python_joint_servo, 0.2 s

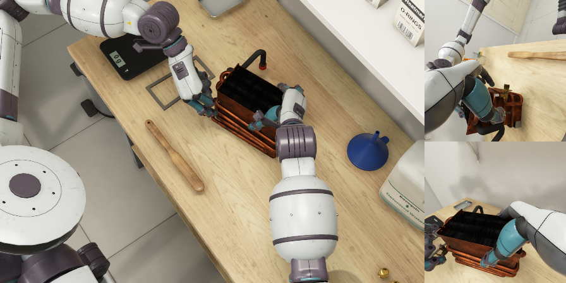R joints 135 48 -86 105 -85 49 -128, 768 -21 157, -15 54 -83, 95 32 4, 113, tips 27 -5 154, 33 132 153, 7 125 155. L joints 151 58 -100 115 -52 52 104, 665 107 150, 48 -22 -85, 42 91 0, 44, tips 22 -15 150, 21 -104 154, 9 -54 93. Torso joints 284. Camera 265 -552 1464, 23 37 -90, 82 -57 -3
right.servo_j([2.358, 0.841, -1.500, 1.834, -1.482, 0.850, -2.242])
right.gripper.move(0.113)
right.move_thumb(0.027, -0.005, 0.154)
right.move_index(0.033, 0.132, 0.153)
right.move_middle(0.007, 0.125, 0.155)
left.servo_j([2.633, 1.016, -1.752, 2.010, -0.900, 0.907, 1.810])
left.gripper.move(0.044)
left.move_thumb(0.022, -0.015, 0.150)
left.move_index(0.021, -0.104, 0.154)
left.move_middle(0.009, -0.054, 0.093)
torso.move(0.284)

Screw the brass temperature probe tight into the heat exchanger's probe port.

right.servo_j([2.329, 0.831, -1.510, 1.817, -1.450, 0.853, -2.262])
right.gripper.move(0.099)
right.move_thumb(0.023, 0.025, 0.157)
right.move_index(0.029, 0.107, 0.159)
right.move_middle(0.006, 0.115, 0.156)
left.servo_j([2.629, 1.003, -1.753, 1.987, -0.887, 0.921, 1.817])
left.gripper.move(0.031)
left.move_thumb(0.024, -0.024, 0.134)
left.move_index(0.023, -0.094, 0.139)
left.move_middle(0.009, -0.054, 0.094)
torso.move(0.283)
